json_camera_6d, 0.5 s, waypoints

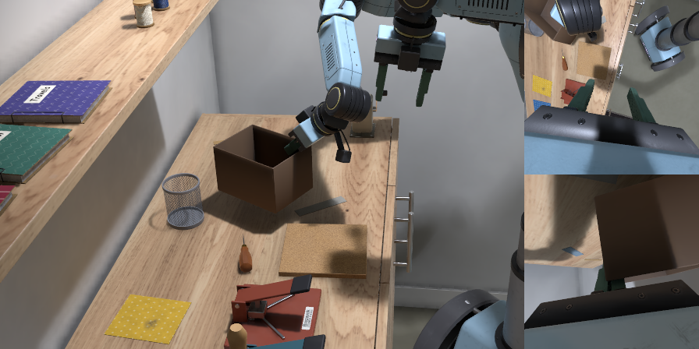R 66 -59 1597, -50 40 77, -65 42 -63, 2. L 242 -139 1286, -5 77 64, 98 15 -10, 60. Camera 893, -7 -86 -50
{"right": {"position": [0.066, -0.059, 1.597], "rotation": [0.573, 0.818, -0.053, -0.653, 0.416, -0.633], "gripper": 0.002}, "left": {"position": [0.242, -0.139, 1.286], "rotation": [0.172, -0.625, 0.761, 0.984, 0.148, -0.101], "gripper": 0.060}}

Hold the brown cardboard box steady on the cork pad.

{"right": {"position": [0.144, -0.025, 1.520], "rotation": [0.698, 0.705, 0.126, -0.350, 0.489, -0.799], "gripper": 0.000}, "left": {"position": [0.213, -0.096, 1.303], "rotation": [-0.323, -0.681, 0.657, 0.927, -0.089, 0.363], "gripper": 0.060}}
